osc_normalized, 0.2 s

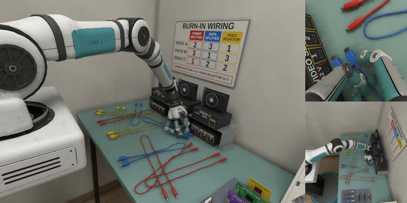R 711 164 826, 10 -41 -91, -20 88 -42, 38, tips 0 28 100, 10 -2 143, 16 22 108, -16 22 108, -18 -1 146. Base. Camera 106 -379 1305, 55 75 -36, 82 -57 6

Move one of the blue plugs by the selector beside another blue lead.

[-0.002, -0.005, 0.071, 0.000, 0.000, 0.000, 0.51, 0.000, 0.000, 0.000, -0.003, 0.007, -0.005, 0.000, 0.000, 0.000, 0.000, 0.000, 0.000, 0.012, -0.013, -0.001, 0.000, 0.000, 0.000]
